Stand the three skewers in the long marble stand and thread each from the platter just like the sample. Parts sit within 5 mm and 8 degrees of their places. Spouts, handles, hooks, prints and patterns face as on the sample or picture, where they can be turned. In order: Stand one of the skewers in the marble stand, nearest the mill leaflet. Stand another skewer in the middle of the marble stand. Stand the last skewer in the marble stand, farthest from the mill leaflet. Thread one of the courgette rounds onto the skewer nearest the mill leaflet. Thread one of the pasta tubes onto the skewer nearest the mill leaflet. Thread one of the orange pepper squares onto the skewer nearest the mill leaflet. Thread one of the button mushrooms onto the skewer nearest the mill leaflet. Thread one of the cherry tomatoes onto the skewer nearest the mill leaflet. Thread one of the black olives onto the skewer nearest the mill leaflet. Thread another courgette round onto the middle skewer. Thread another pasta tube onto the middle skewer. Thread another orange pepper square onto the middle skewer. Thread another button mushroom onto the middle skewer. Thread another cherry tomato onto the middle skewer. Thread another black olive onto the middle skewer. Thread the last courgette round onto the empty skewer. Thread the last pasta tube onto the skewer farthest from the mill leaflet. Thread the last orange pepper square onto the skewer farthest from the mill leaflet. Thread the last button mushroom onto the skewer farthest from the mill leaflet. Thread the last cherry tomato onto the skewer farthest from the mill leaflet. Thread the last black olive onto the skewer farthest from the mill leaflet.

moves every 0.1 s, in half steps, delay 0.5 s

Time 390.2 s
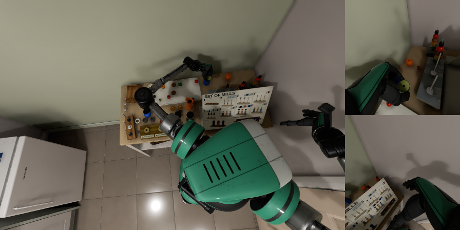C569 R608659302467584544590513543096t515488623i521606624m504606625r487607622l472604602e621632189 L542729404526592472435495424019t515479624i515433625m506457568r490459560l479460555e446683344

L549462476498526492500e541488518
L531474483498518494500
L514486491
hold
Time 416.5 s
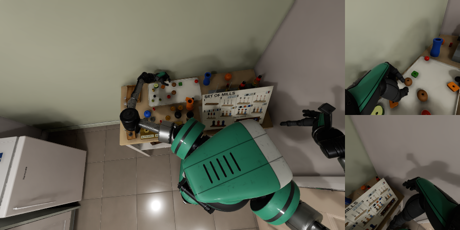C569 R608659302467584544589513543096t515488623i521606624m504606625r487607622l472604602e621631189 L470748409544588484456505410006t515468624i515436625m507457571r491460564l479460557e429686316

Lt500495499i500506499
L498500500500500500500i500503499
L488504501500498504500t500502500i500497500
L474508503500494508500t500514500i499487500
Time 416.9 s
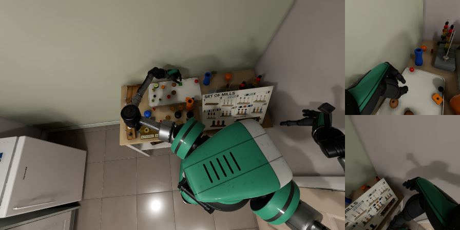C569 R608659302467584544589513543096t515488623i521606624m504606625r487607622l472604602e621631189 L490740407540590480439509421000t515462625i516442626m507457574r490460566l479461560e430685320

L446518506501486516500t501519500i499479500
L420528508501480522500t500520500
L404534510503474524500
L400538513507474522500
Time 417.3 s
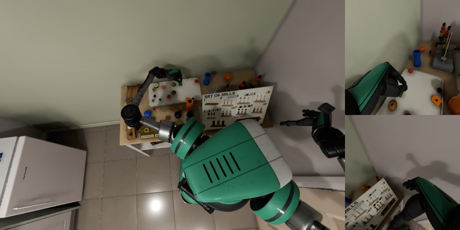C569 R608658302467584544589513543096t515488623i521606624m504606625r487607622l472604602e621631189 L490740406539590479439509422000t515459625i516446626m507457574r490460566l479461560e431685321

L405540514507474520500
L413540518505476516500
L441538515502484510500
L470534507
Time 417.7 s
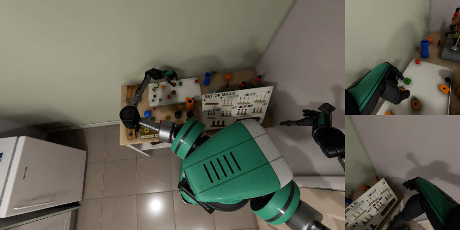C569 R608659302467584544589513543096t515488623i521606624m504606625r487607622l472604602e621631189 L477745408530594484447502415022t515478625i515426626m507457574r490460566l479461560e430683318

L490520502500498502500
hold
hold
hold
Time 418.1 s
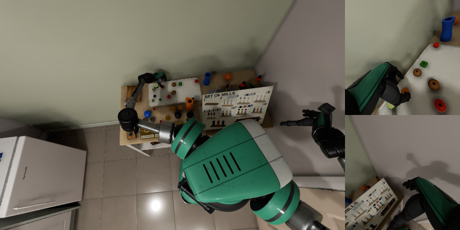C569 R608659302467584544589513543096t515488623i521606624m504606625r487607622l472604602e621631189 L457753411520598492463500407026t515482625i515425626m507457574r490460566l479461560e428682314

hold
hold
hold
hold
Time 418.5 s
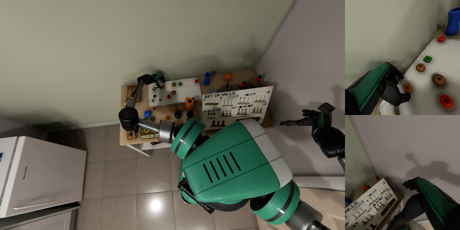C569 R608659302467584544589513543096t515488623i521606624m504606625r487607622l472604602e621631189 L455757412519598492465499406026t515482625i515425626m507457574r490460566l479461560e429682315

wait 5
L500518500t500497500i500502500
L500534498t500492499i500506499m500500499r500499499l500500499
L500536500t500496500i500503500m499500500r499500500l501500500
L500526500t500496499i500503499
L500514500t500496499i500504499m500500498r500500498l500500498
Lt500499500i500501500m500500501r500500501l500500501
Lt500500501r500500501l500500501
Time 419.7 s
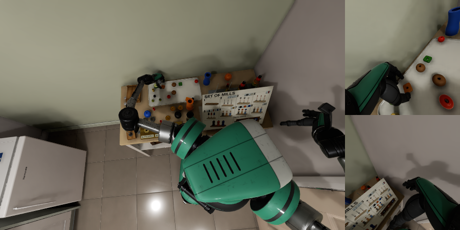C569 R608659302467584544589513543096t515488623i521606624m504606625r487607622l472604602e621631189 L455758412519598492465499406026t515482625i515425626m507457574r490460566l479461560e429682316

hold
Lt500499500i500502500
L500504498t500495500i500504500
L502502498i500505500
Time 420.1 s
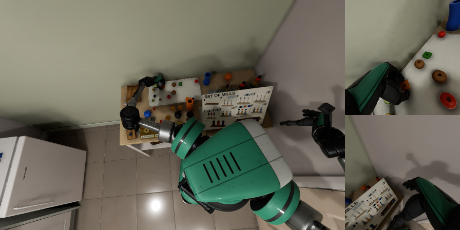C569 R608658302467584544589513543096t515488623i521606624m504606625r487607622l472604602e621631189 L455763412519598492465499406017t515476624i515431625m506457573r490460565l479461558e429684317

hold
Li499500500
Lt500495499i500504499m500499499r500500499l500500499
Li500505499m500500497r500500497l500500497
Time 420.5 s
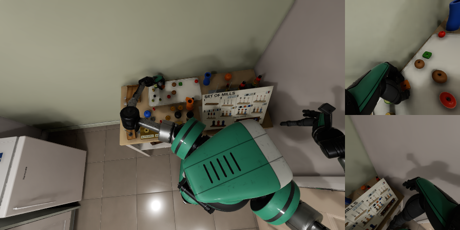C569 R608659302467584544589513543096t515488623i521606624m504606625r487607622l472604602e621631189 L455763412519598492465499406017t515476625i515430625m506457574r490460566l479461560e429684317

Lt500494499i501506499
L500500500m500500497r500500497l501500497
L500488500m500500497r500499497l501499498
L502472500500502500500
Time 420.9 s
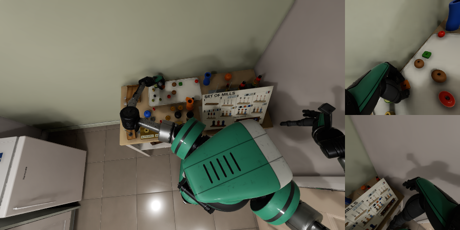C569 R608659302467584544589513543096t515488623i521606624m504606625r487607622l472604602e621631189 L455763412519598492465499406014t515474625i515433626m506457574r490460566l479461560e429683317

L520450495502508500500i500504499m500500498l500499499
L544438490502516500500
L571442485502524498500
L591452482504530498500
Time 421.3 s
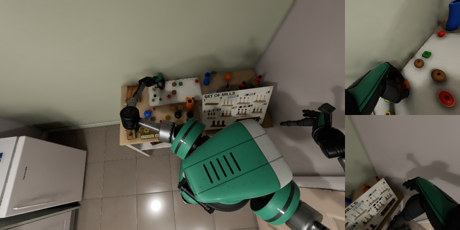C569 R608659302467584544589513543096t515488623i521606624m504606625r487607622l472604602e621631189 L455763412519598492465499406012t515473625i516434625m506457571r490460563l479461557e429683317

L601456481504532500500
L601458483504532502500e505508516
L601458485504530502500e509506526
L602456489504530502500e511504532
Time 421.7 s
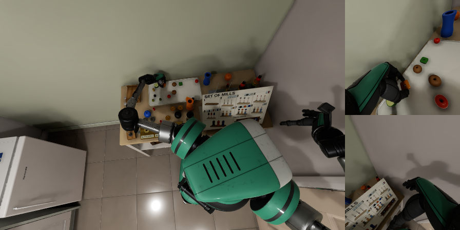C569 R608658302467584544589513543096t515488623i521606624m504606625r487607622l472604602e621631189 L461753410518598492457500410012t515472625i515434625m506457568r490459561l479460555e429681315

L602460489504530502500
L604456491504528502500
L602460489502526504500
L602460489502526504500
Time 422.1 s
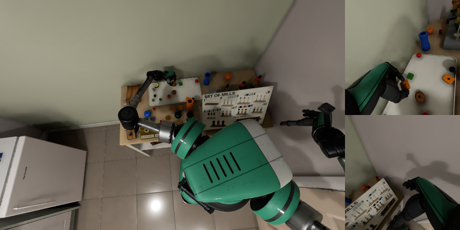C569 R608658302467584544589513543096t515488623i521606624m504606625r487607622l472604602e621631189 L482743407516598491438503422012t515472625i515434625m506457568r490459561l479460555e430681318

L604462489500526504500
L604462489500526504500
L604462489500526502500
L604464489500528502500
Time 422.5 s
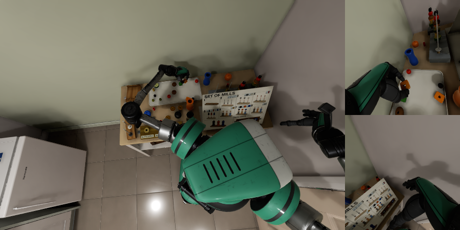C569 R608659302467584544589513543096t515488623i521606624m504606625r487607622l472604602e621631189 L501736405512599491424504435012t515472625i515434625m506457568r490459561l479460555e432682325

L605466485498528502500
L605468483496526502500
L605470481494528500500
L603472477494528498500e587494554
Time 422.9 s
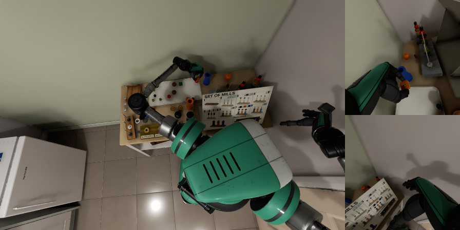C569 R608659302467584544590513543096t515488623i521606624m504606625r487607622l472604602e621631189 L526726403507599490412501453012t515472625i515434625m506457568r490459561l479460555e443683341

L599476473494528498500e580492542
L589480474492526496500e578494535
L565488479494520496500
L541490486496512496500
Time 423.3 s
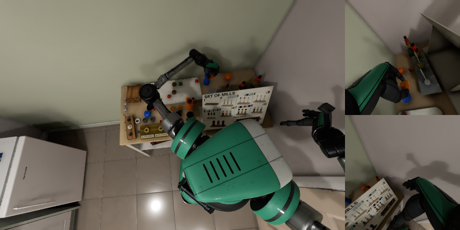C569 R608659302467584544590513543096t515488623i521606624m504606625r487607622l472604602e621631189 L548720400502599486404498472012t515472625i515434625m506457568r490459561l479460555e459684355

L518498493498506498500
L504498498
hold
hold
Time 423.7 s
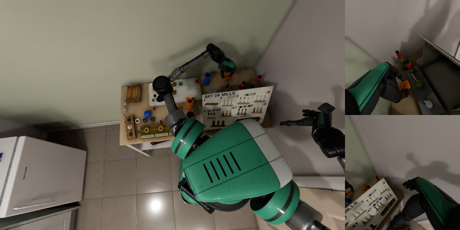C569 R608658302467584544590513543096t515488623i521606624m504606625r487607622l472604602e621631188 L569715394501598480400499492012t515472625i515434625m506457568r490459561l479460555e475683362

L500500500
hold
hold
L501500488
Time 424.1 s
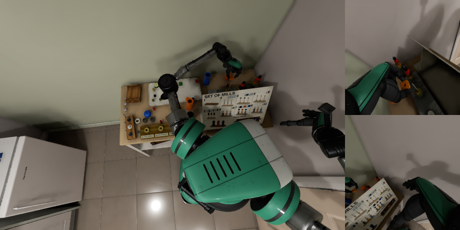C569 R608659302467584544589513543096t515488623i521606624m504606625r487607622l472604602e621631189 L572714393501598479400500496012t515472625i515434625m506457568r490459561l479460555e478683363

L503502478
L503502474500500502500
L503502476
L501506486
L502512496
L500512500
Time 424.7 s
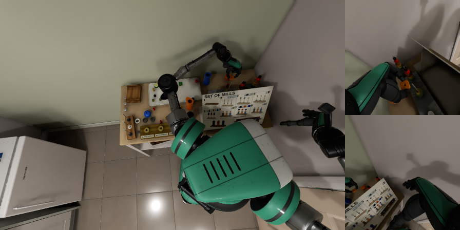C569 R608659302467584544589513543096t515488623i521606624m504606625r487607622l472604602e621631189 L572714392501598479400500496012t515472625i515434625m506457568r490459561l479460555e477683363

L500508500
L500508500
L500508500
hold
